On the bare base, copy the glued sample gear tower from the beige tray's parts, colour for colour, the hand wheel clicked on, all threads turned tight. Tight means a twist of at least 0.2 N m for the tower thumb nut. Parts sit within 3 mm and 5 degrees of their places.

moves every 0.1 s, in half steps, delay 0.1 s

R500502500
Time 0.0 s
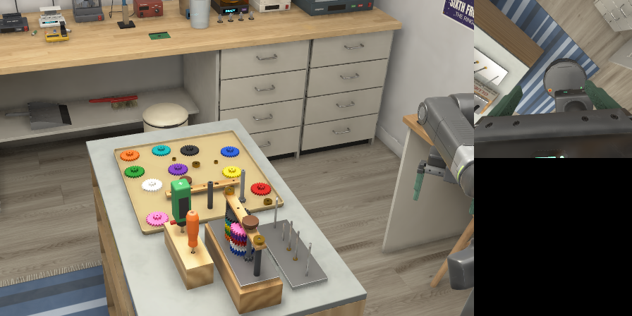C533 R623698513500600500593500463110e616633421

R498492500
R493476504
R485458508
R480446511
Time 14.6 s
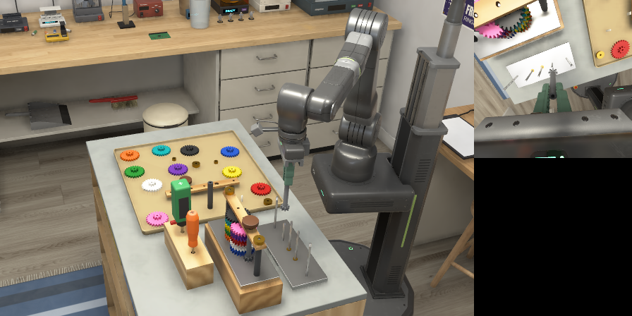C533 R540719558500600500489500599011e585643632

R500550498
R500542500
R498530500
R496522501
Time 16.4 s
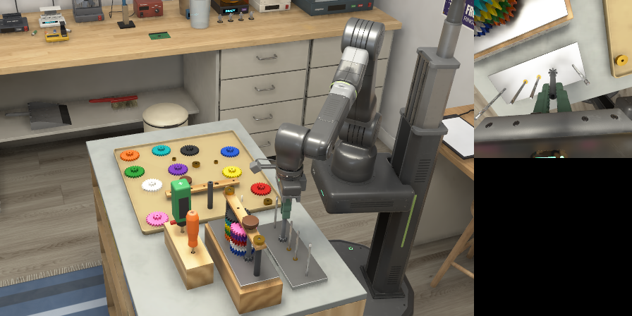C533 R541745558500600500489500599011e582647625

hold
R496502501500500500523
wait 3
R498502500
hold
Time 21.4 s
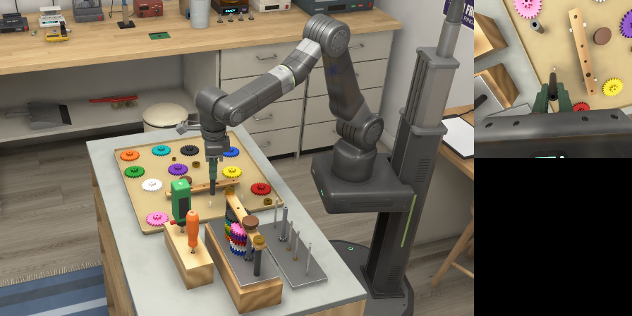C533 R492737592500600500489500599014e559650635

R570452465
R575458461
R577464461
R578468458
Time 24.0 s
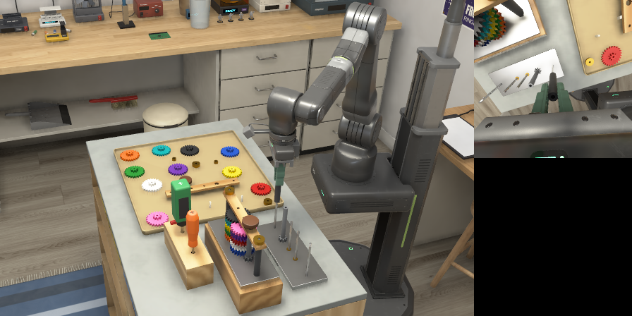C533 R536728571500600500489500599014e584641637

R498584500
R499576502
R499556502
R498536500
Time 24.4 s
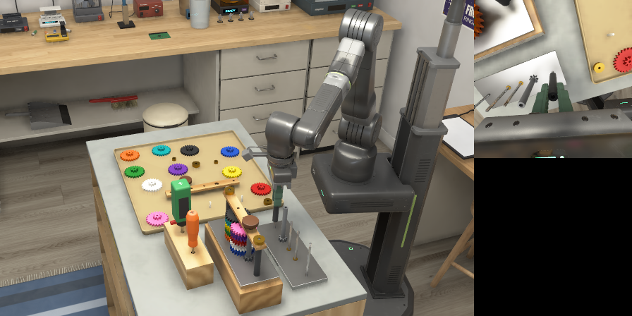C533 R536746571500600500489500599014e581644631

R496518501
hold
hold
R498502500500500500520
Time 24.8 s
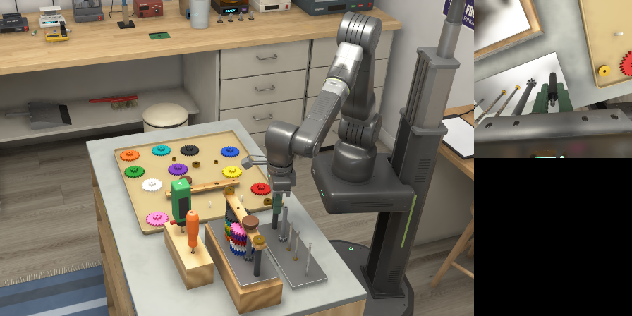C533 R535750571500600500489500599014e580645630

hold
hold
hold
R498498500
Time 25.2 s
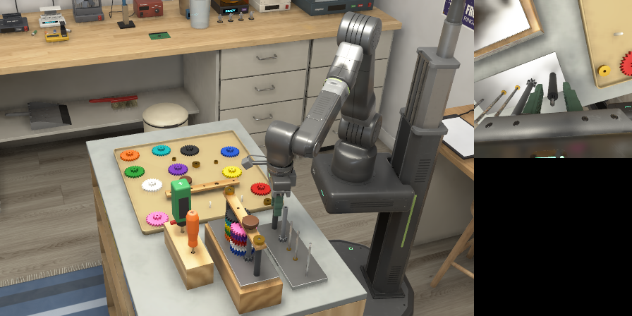C533 R536751571500600500489500599034e580645630

R498480500
R496458499
R496440499
R490432502
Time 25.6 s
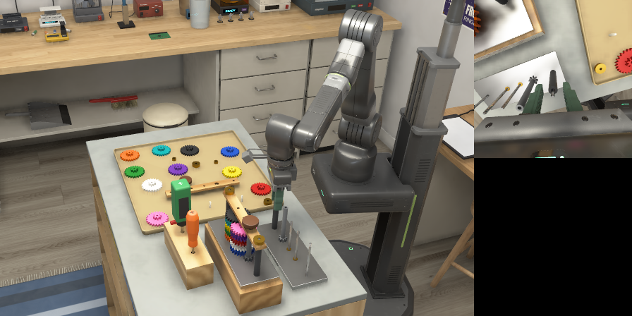C533 R535744571500600500489500599034e581644632

R463440509
R431458514
R408478518
R398492520
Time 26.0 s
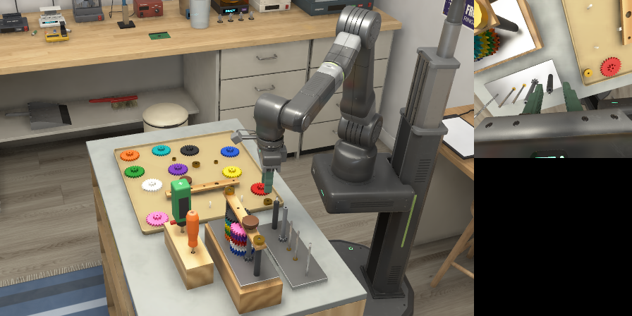C533 R525732573500600500489500599034e580643635

R394502521
R392508522
R392512522
R393516524
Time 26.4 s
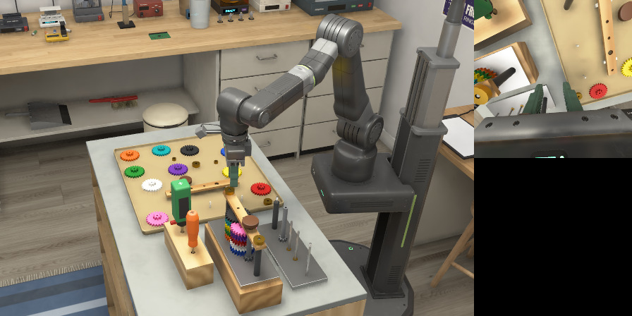C533 R502732578501600500489500599034e568648631

R395518523
R395520523
R396524521
R404526519
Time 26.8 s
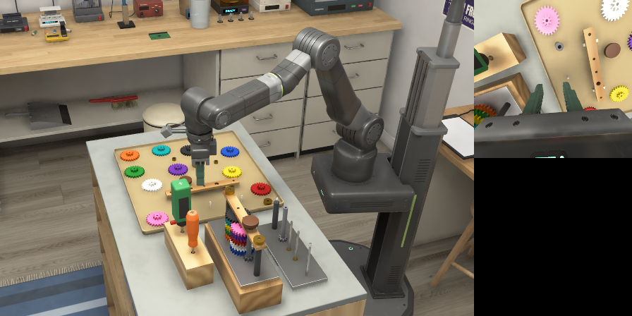C533 R480736583501600500489500599034e553657628

R425524514
R451520510
R474512504
hold
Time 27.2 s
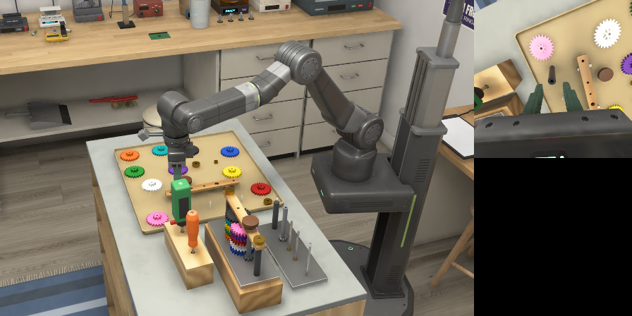C533 R466741586501600500489500599034e541667626

hold
hold
R495518497
R497532495
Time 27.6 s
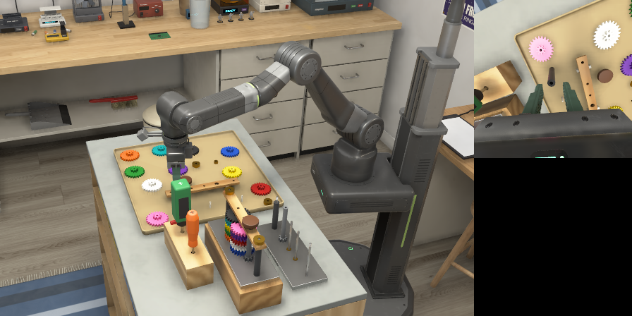C533 R466741586500600500489500599034e541667626

R497542495
R496542499
R496538501
R496528499
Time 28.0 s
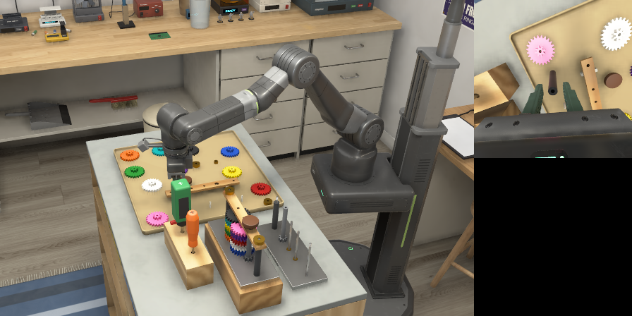C533 R466750585500600500489500599034e539669624

R496516499
hold
hold
R496500501500500500466
hold
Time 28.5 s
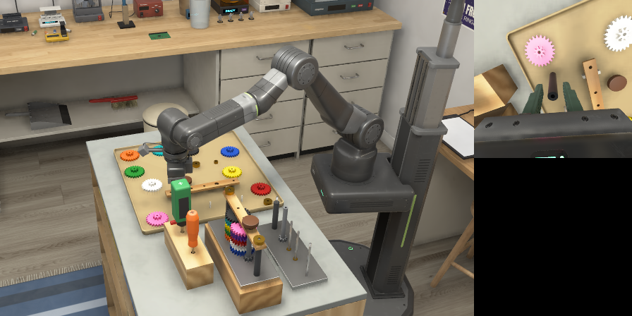C533 R466752585500600500489500599034e539670624

R496502499
hold
hold
hold
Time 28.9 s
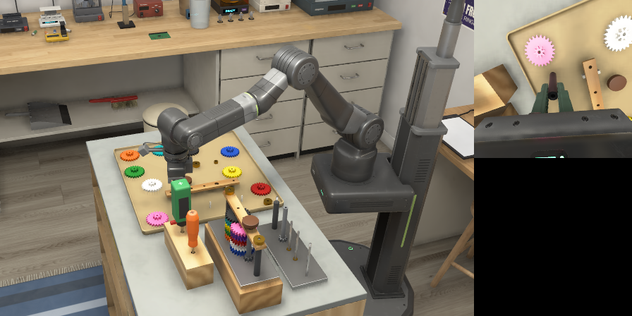C533 R466752585500600500489500599014e539670624

R496500499
R496482499
R496462499
R500446500
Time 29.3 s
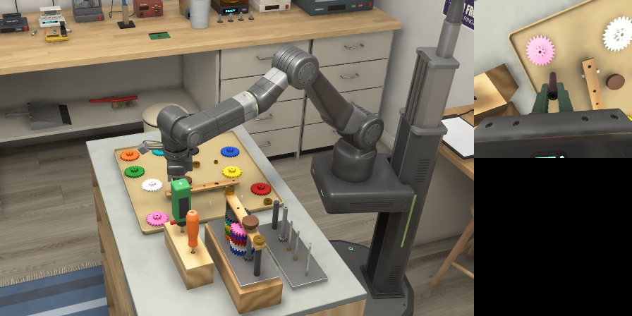C533 R466749585500600500489500599014e539670624

R508438498
R533436492
R560444485
R580452481
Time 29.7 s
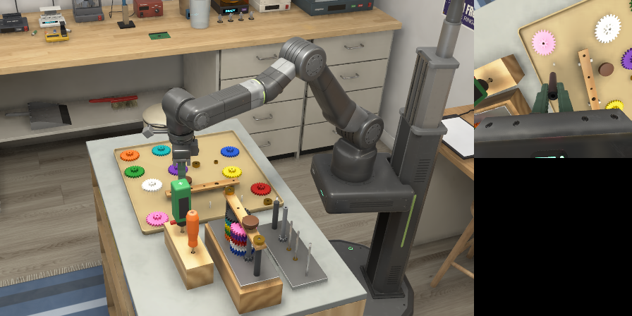C533 R472736584500600500489500599014e544664626

R586462479
R589470475
R590474470
R589476466
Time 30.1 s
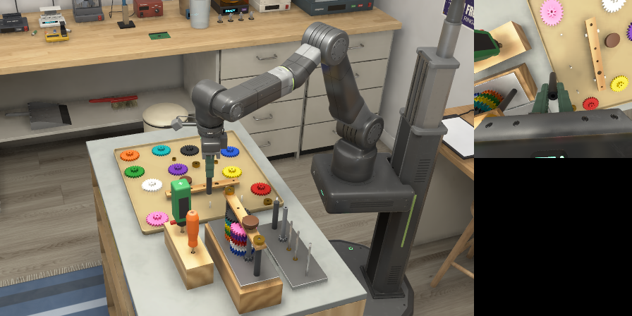C533 R492727579500600500489500599014e558654629

R588478464
R587482461
R586484457
R585486453
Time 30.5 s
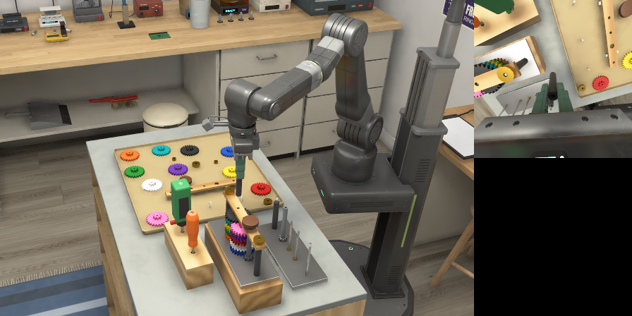C533 R512723570500600500489500599014e571647631

R584488449
R581490443
R576492439
R572494431
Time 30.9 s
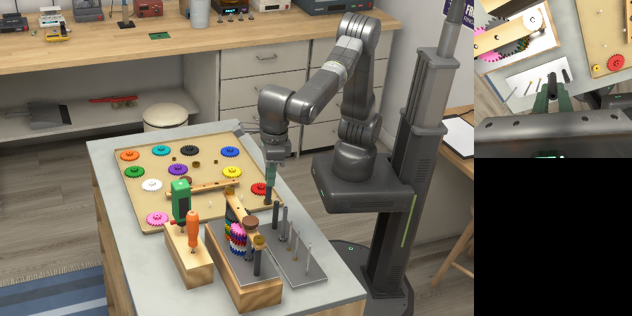C533 R531720559500600500489500599014e580645629

R569496426
R561498421
R554500417
R543504415
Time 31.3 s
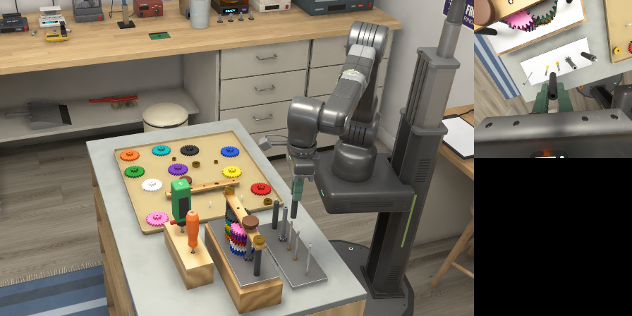C533 R546719542500600500489500599014e585648622

R534506418
R523504435
R512504456
R503502479
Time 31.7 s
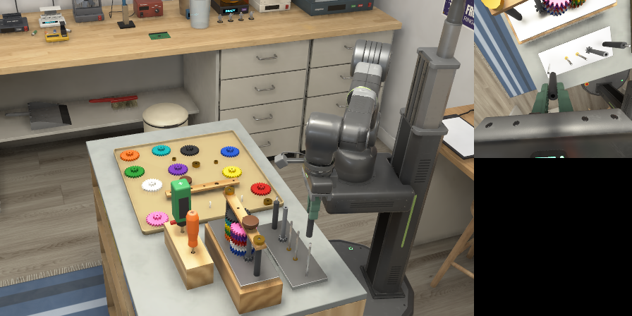C533 R553719526500600501489499599014e586656609

hold
hold
hold
R496514499
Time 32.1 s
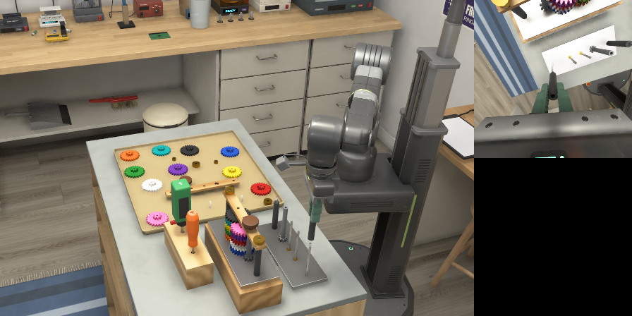C533 R554719524500600500489500599014e586657607

R498526499
R498526499
R498518500
R496512501
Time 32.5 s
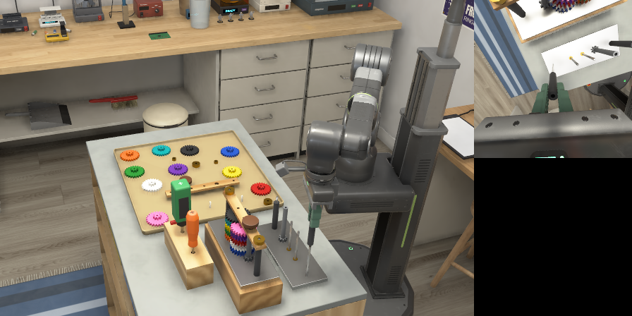C533 R554723524500600500489500599014e586658607

hold
hold
hold
R498520500
R498542500
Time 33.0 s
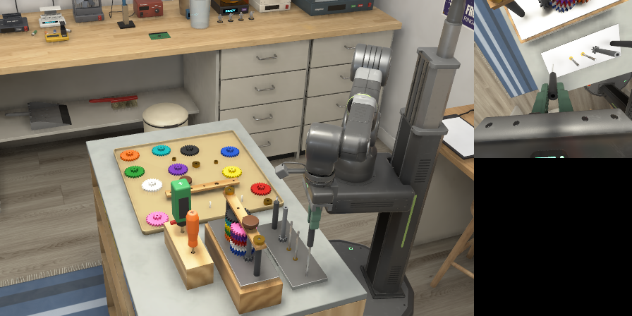C533 R554725524500600500489500599014e586658607

R498568500
R496594499
R496584501
R496574501
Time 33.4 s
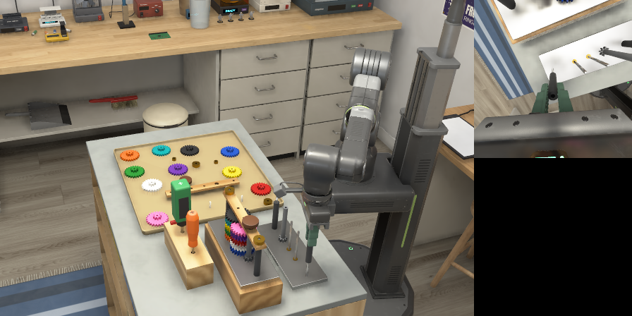C533 R554740524500600500489500599014e585660605

R496558501
R496536501
R496518501
hold
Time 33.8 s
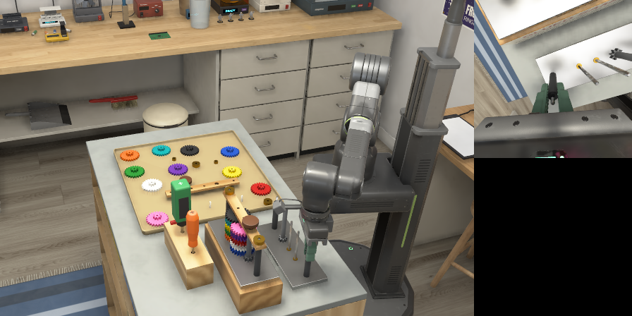C533 R554750524500600500489500599014e585662602

hold
R496504501500500500514
hold
hold
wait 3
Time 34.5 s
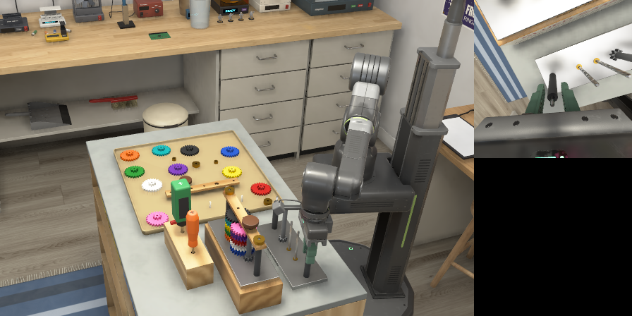C533 R554751524500600500489500599028e585662602

R500490498
R498472499
R498450500
R497434503500498500500
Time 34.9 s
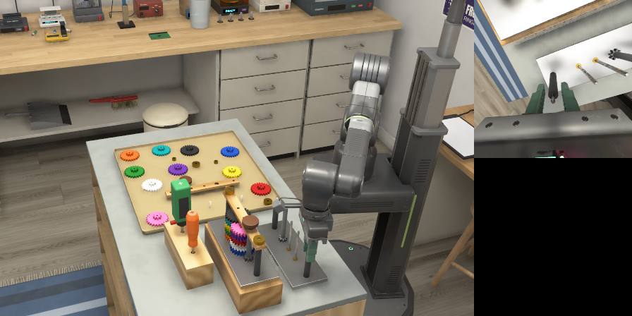C533 R554748524500600500489500599028e585661603

R488438511500492500500
R474462529502486500500
R459486551501478498500
R447506570500472498500
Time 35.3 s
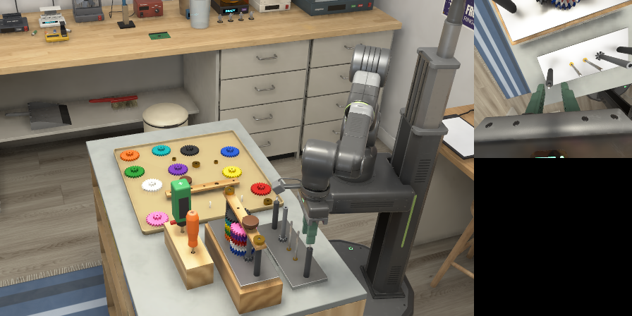C533 R551735527500600500483500599028e585658607

R441520580500470500500
R444526583500470500500
R444530583500470500500
R446530585500470500500
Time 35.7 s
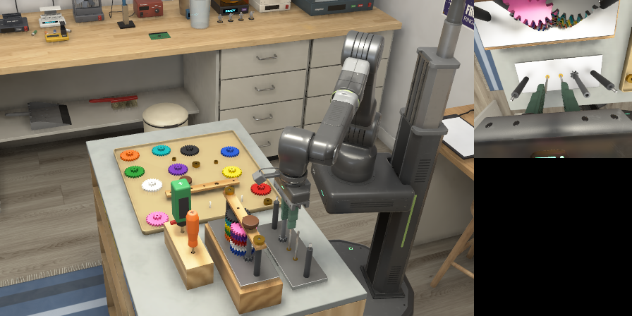C533 R540738544500600500462500592028e581652617

R446530585502468500500
R449528586500468502500
R449530586500470502500
R451528588500470500500
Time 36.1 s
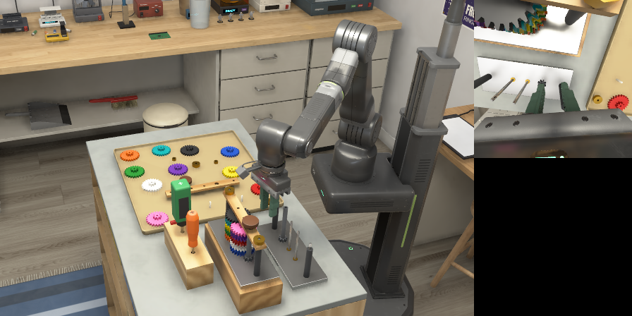C533 R528745563500600500441500580028e576648625

R451528588502468500500
R454526589502468500500
R454524591500470500500
R454524591500470500500
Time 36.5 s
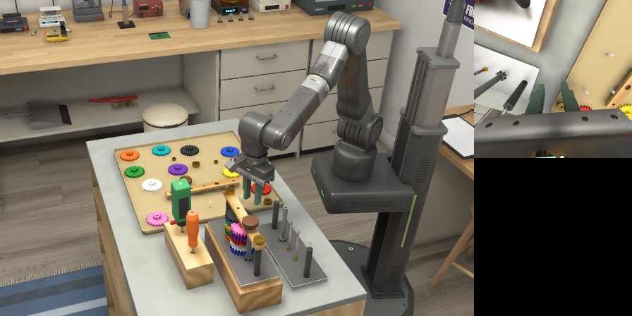C533 R518751583501600500423500564028e572646632

R456522591500470502500
R457522593500468502500
R459520594502468500500
R459520594502470500500
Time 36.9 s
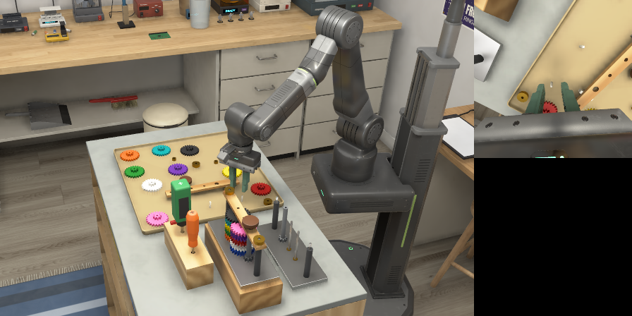C533 R509755603500600499410500544028e567645640

R461518594500470500500
R463516595500468500500
R461514596500468502500
R464512597502470501500
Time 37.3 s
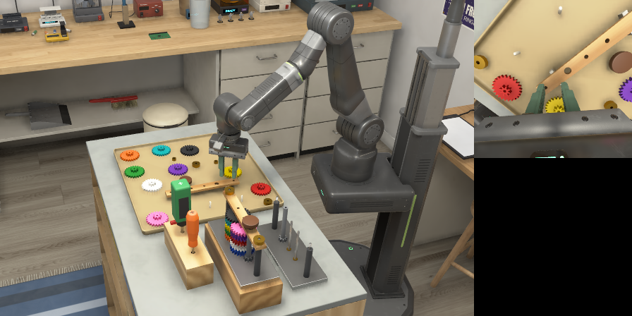C533 R500759624500600499402501521028e562645647

R466510597502470500500
R467510592500470500500
R471508577500476502500
R481504556502482501500
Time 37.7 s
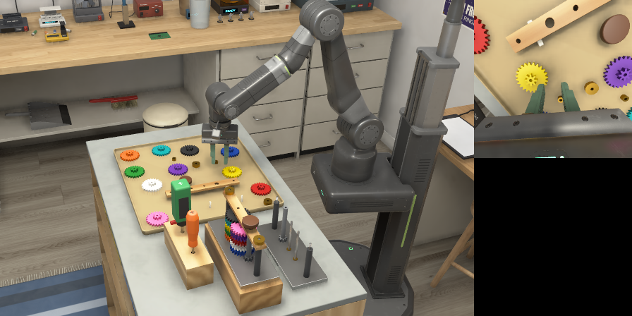C533 R493761646500600499400500498028e557646655

R488504534502490500500
R493504514
hold
hold
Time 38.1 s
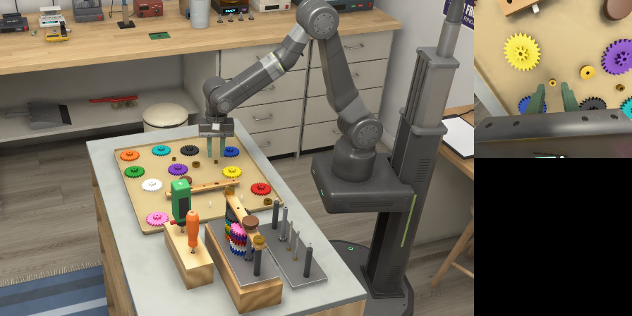C533 R491762654500600500401500489028e555646658

hold
R496514499
R498528499
R498530499
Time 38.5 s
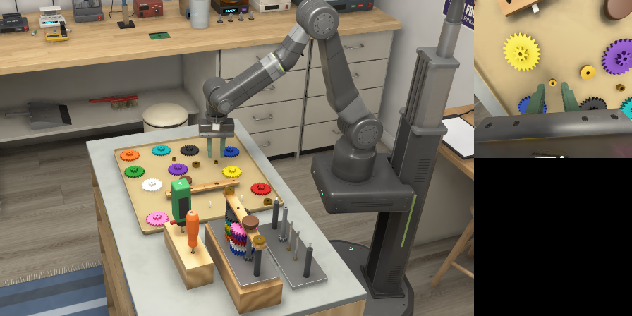C533 R491763654500600500401500489028e554646658

R496522499
R496514499500498500500
hold
hold
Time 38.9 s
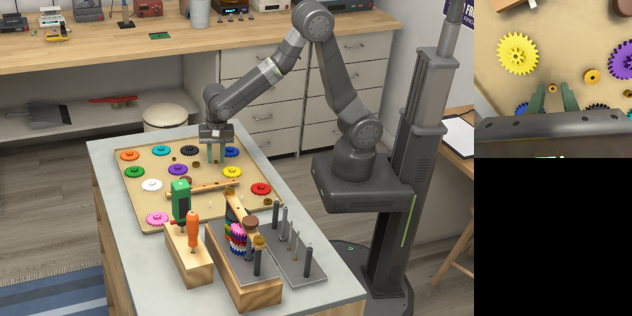C533 R491767654500600500401500489028e552648657

hold
R498502500500500500472
hold
hold
hold
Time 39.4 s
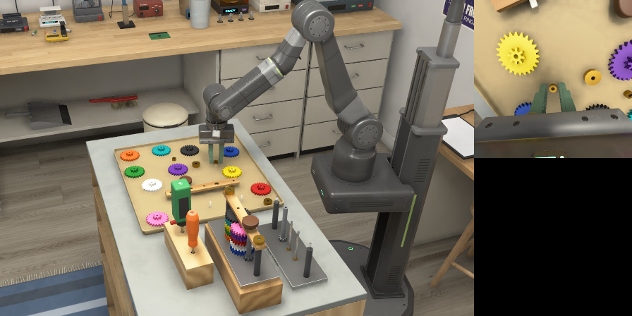C533 R491767654500600500401500488012e552648657

hold
hold
R498492499
R497474497
R506456480
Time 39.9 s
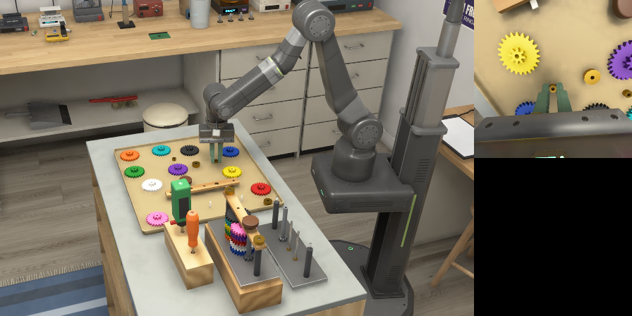C533 R491766654500600500401500488012e552648657

R520448454
R531450431
R536456419
R539460413
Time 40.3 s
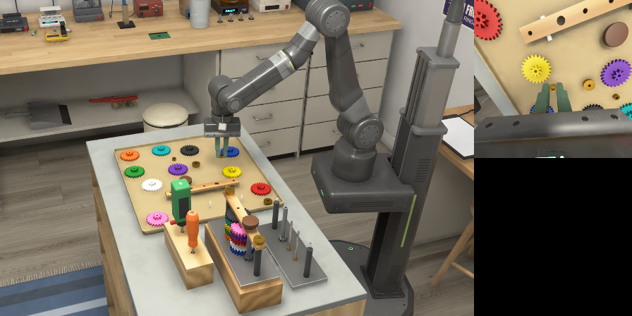C533 R497754642499600501401500488012e561643655

R540464410
R542468410
R542472410
R542474410
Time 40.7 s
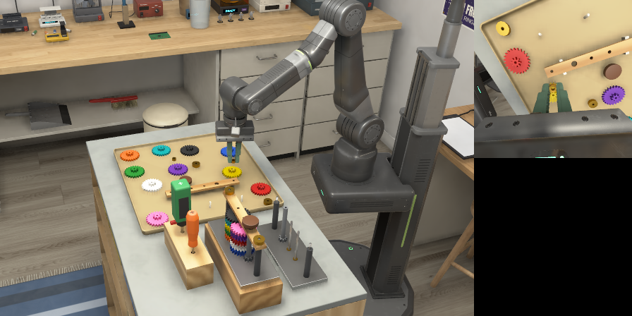C533 R506746622499600501401499488012e571640652

R542476408
R543478405
R543478405
R543480407
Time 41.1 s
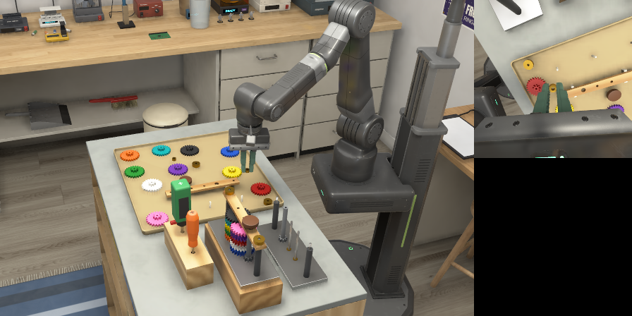C533 R517741602500600501401500489012e577640647

R543482407
R543484405
R543486405
R543486407
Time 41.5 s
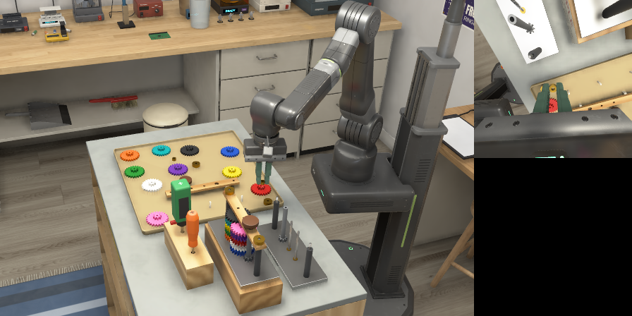C533 R527736581500600501401500489012e580641640

R543488407
R543492405
R545494405
R543498407
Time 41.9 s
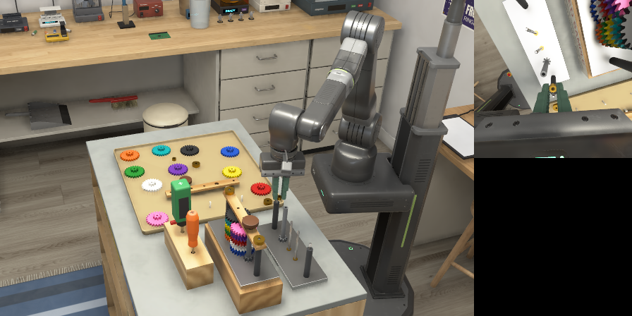C533 R537734560500600501401500488012e582644630

R542504410
R535508424
R526512444
R513510468
